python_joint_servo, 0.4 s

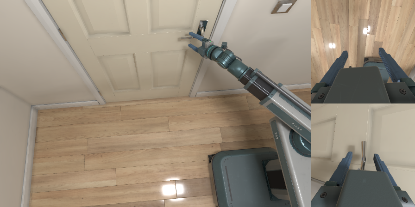R joints 49 73 17 -18 -25 -56, 490 -725 1029, 49 -77 -40, 0 -46 89, 55. L joints 10 152 192 0 -90 0, 783 299 887, 0 0 -100, 18 -98 0, 80. Torso joints 636. Camera 723 -49 2014, -2 -33 -94, -100 8 -1
right.servo_j([0.857, 0.073, 0.017, -0.314, -0.436, -0.974])
right.gripper.move(0.055)
left.servo_j([0.175, 0.152, 0.192, 0.002, -1.575, 0.002])
left.gripper.move(0.080)
torso.move(0.636)

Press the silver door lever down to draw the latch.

right.servo_j([0.868, 0.093, 0.037, -0.250, -0.493, -1.000])
right.gripper.move(0.034)
